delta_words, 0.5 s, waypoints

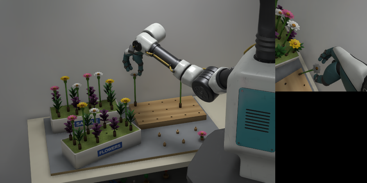R -31 784 1719, 3 99 14, -70 -8 71, 44, tips 15 17 125, 24 76 125, 6 76 126, -10 40 67, -22 39 59. Base. Camera 989, -1 46 89, 100 2 0

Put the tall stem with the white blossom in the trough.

R right 1 down 6 tipaway 0 close 1t500500500i500499500m500501500r500500500l500500500
